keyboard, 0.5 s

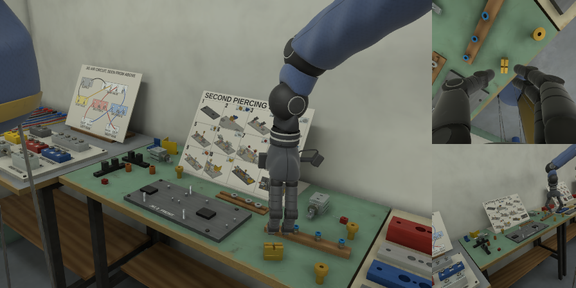R 144 419 686, -1 100 -1, 0 -1 -100, 37, tips 0 -31 177, 15 29 178, -15 29 178. Base. Camera 521, 1 34 94, 100 -2 0

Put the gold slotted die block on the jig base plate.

> a1 f4
